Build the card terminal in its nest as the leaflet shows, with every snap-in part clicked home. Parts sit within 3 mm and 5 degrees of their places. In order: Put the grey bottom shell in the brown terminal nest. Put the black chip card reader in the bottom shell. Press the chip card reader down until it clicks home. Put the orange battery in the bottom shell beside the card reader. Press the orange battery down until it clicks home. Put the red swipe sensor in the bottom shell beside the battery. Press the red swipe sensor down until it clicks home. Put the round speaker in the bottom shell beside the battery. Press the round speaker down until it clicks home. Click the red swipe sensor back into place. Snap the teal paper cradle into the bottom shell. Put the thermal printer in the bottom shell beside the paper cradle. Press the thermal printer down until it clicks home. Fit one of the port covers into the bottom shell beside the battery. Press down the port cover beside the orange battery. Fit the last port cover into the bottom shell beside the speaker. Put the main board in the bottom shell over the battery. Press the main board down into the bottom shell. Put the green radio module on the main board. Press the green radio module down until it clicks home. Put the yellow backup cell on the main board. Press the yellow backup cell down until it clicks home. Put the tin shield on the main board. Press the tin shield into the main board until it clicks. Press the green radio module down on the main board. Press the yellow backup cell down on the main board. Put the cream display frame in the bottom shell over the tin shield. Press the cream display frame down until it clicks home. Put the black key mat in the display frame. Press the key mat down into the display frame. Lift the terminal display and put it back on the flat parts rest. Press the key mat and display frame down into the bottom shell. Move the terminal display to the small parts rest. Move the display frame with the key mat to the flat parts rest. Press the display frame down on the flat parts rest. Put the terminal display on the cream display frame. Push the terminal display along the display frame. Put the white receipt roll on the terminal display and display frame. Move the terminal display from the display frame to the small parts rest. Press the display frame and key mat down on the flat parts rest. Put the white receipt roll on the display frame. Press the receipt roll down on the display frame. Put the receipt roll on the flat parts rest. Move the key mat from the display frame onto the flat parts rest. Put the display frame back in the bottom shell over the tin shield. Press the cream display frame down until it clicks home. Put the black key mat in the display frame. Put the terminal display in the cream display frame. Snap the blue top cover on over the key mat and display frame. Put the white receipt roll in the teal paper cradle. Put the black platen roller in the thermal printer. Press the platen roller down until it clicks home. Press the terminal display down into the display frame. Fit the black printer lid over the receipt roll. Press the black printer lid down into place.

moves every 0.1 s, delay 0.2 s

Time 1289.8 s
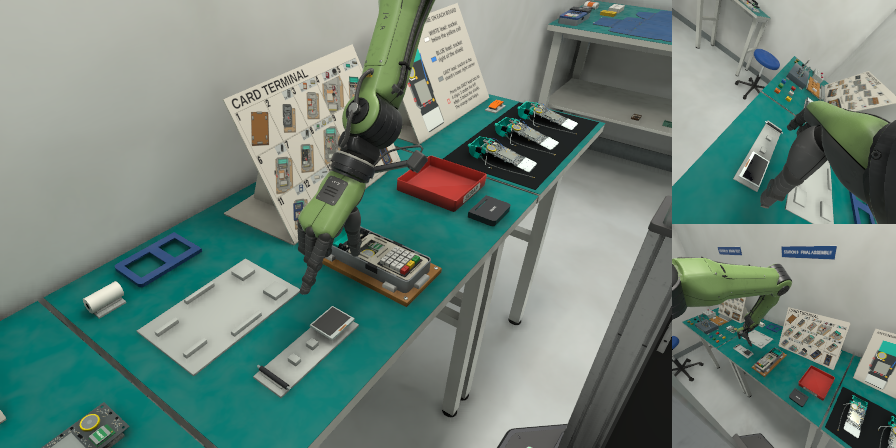C535 R501624401498600497438496421072t515488623i515606624m506544574r490541566e538521464

hold
R502500502500503500500t500504501i500496501
R504503504500507499500t500508502
R506506508500512498500t500515503i500491503m500500497r500500498
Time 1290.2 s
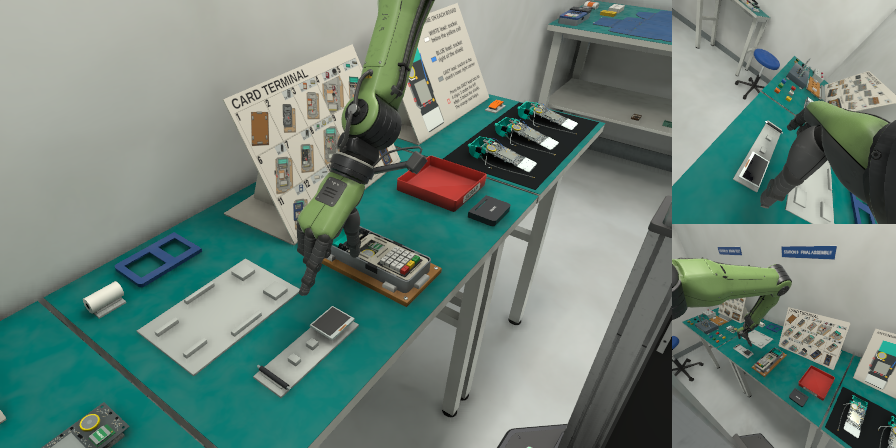C535 R501625401498600497438496422072t515488623i515605624m506544574r490541566e538521464

R507509510500515497500t500507501i500492501m501500500r500500501
R507509511500516498500i500494500m500500501r500500501
R507508512501516498500t500503499i500495499
R508507512501516498500t500499500i500501500
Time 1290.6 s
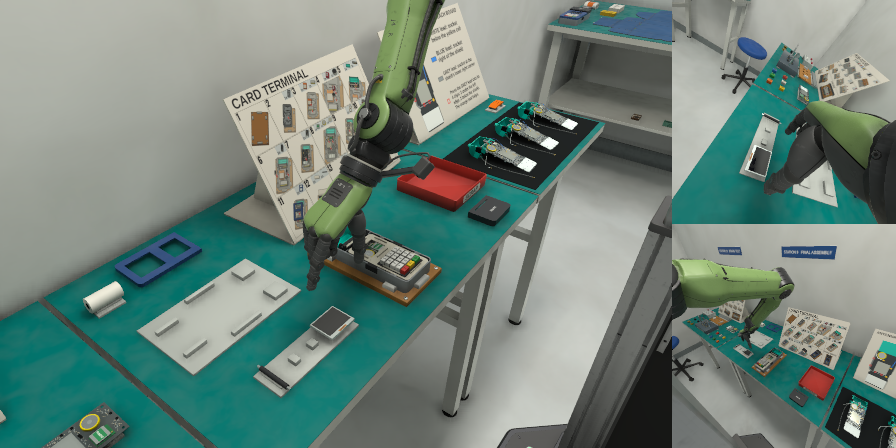C535 R504627404501600497425499434054t515500625i515595626m506544573r490540566e540523466

R509507512500517498500t500505500i500495501m500500498r500500498
R510507512500517498500i500494500m501500500r500499500
R510506512500516498500t500508499i500491499m500500501
R511505513500516498500t500499500i500502500m500500501r500500501
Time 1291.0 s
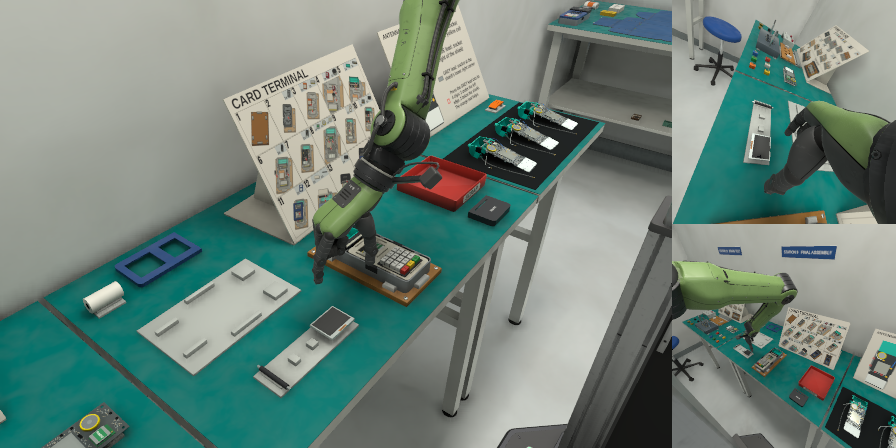C535 R507631408503600497411501454050t515502625i515591626m506544573r490540565e544527468

R511505513501517499500t500506500i500496500m500500499r500501499
R511505513501517499500t500503500i500497500m500500499r500501500
R512505513500516499500t500501499i500498499
R513505513500516499500t500501500i500499500m500500501r500500501
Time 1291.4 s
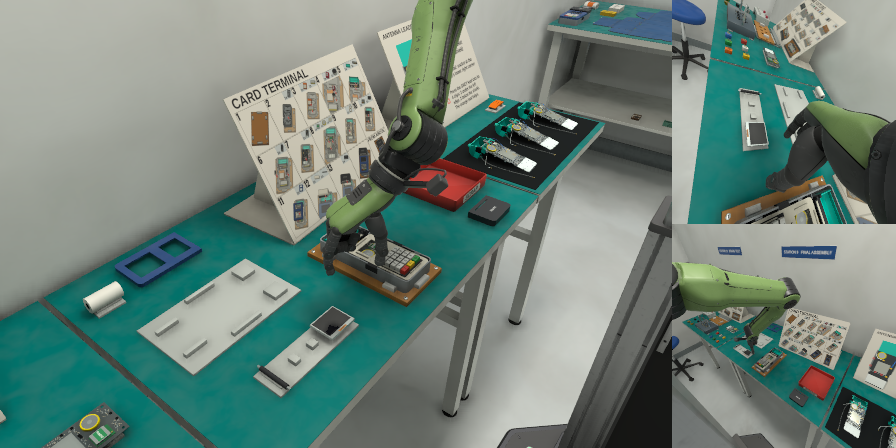C535 R510633413504600497403503476041t515508625i515585626m506544574r490540565e548530471

R513504513501517500500t500502500i500496500m500499500r500499500
R513504514501517500500t500502500i500499500m500500501
R514504514501516500500t500503500i500497500m500500499
R515503514501516500500t499500500i500502500m500501500
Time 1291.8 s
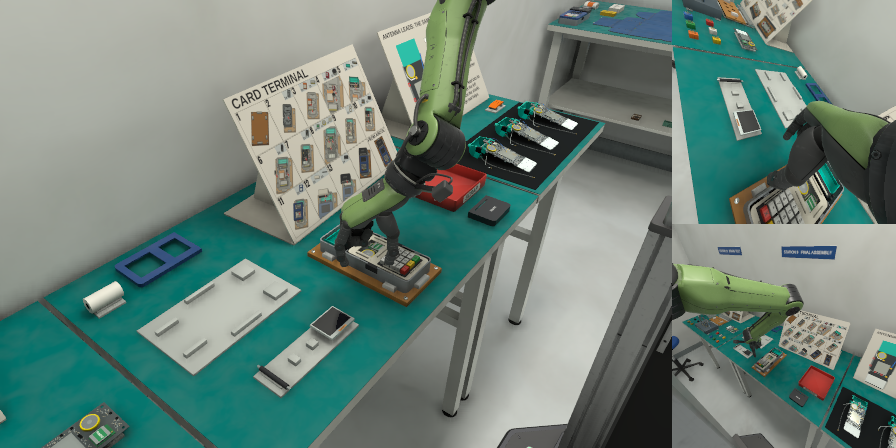C535 R515635418504600496400504500037t515510625i515582626m506543574r490540566e554534473

R516502514501516500500t500499500
R516502515501517500500m500500501
R516502514501517500500
R517501513501517501500
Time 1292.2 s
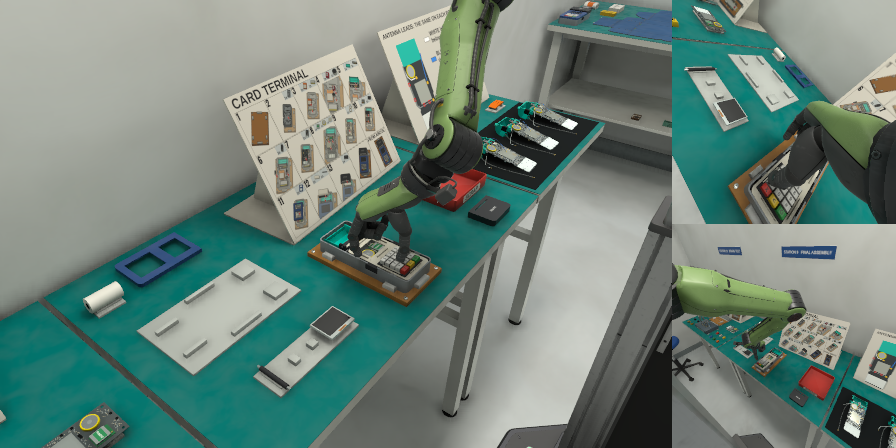C535 R520636424503600496403504523038t515510625i515583625m506544574r490540566e559537475

R517500513502516501500
R518499513502516501500
R518499513502516501500
R515499510502513501500
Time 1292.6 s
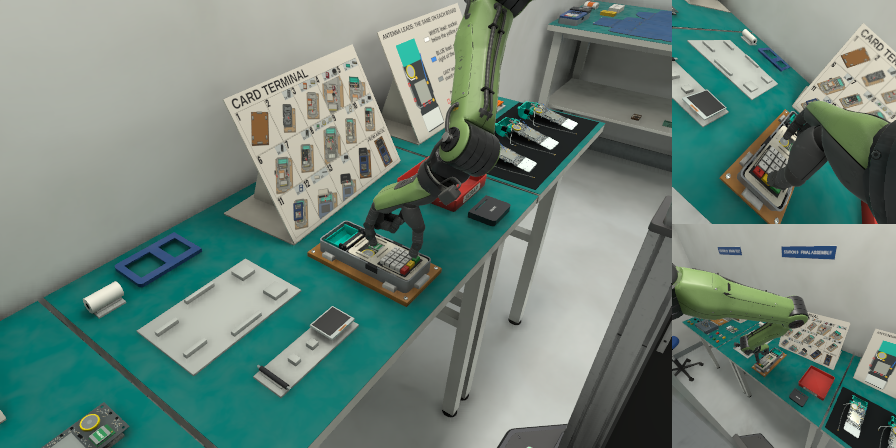C535 R526636430501600497411502546038t515510625i515583625m506544575r490540566e565540477

R511499508502509501500
R506499504501505500500
R503500501
hold
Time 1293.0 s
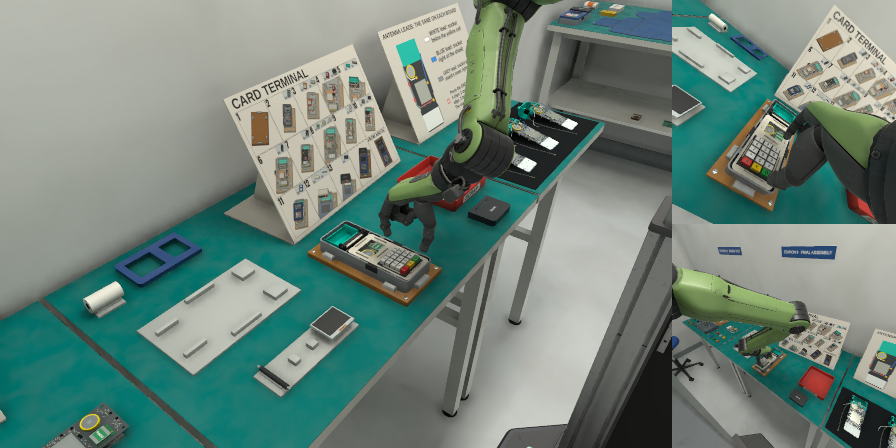C535 R531636434499600500420500560038t515510625i515583625m506544575r490540566e570543478

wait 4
R500499500
hold
hold
R500500500500500500500
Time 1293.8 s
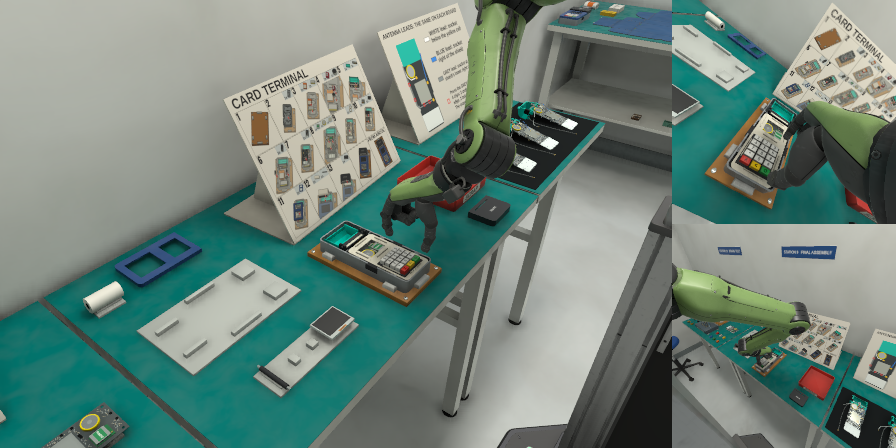C535 R531636434499600500421500561038t515510625i515583625m506544575r490540566e570543478

hold
R500501500
R500506500e500506500
R500509500e500510500
R500508500
hold
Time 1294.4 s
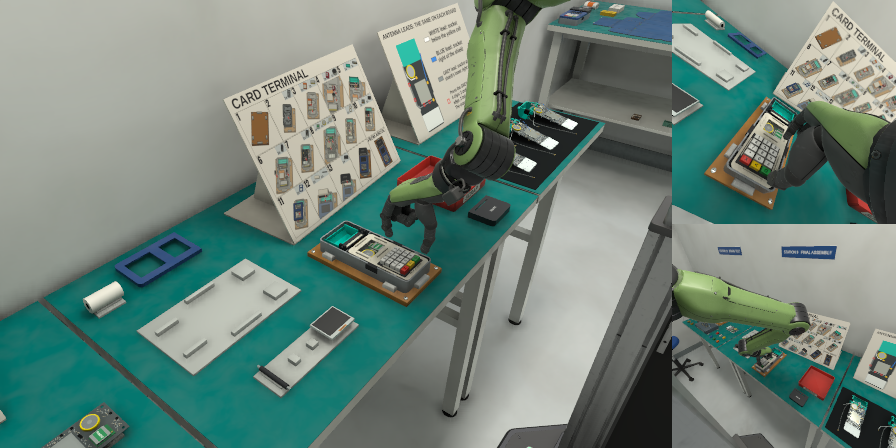C535 R531638434499600500421500561038t515510625i515583625m506544575r490540566e570544478

hold
hold
R502501499500501500500
R502503498t500505500i500495500m500500499r500501500
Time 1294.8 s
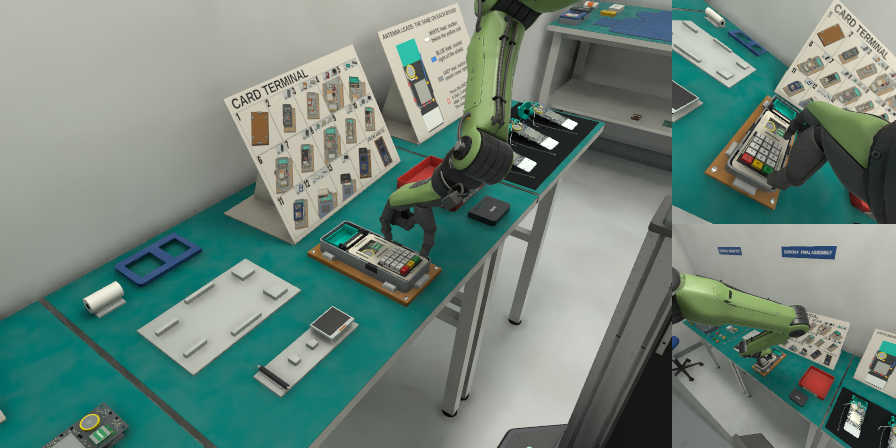C535 R531639434500600500421500561038t515510625i515583625m506544575r490540566e570546478

R502502498500501500500t500502500i500499500
Rt500504500i500496500
Rt500499500i500501500
Rm500500501
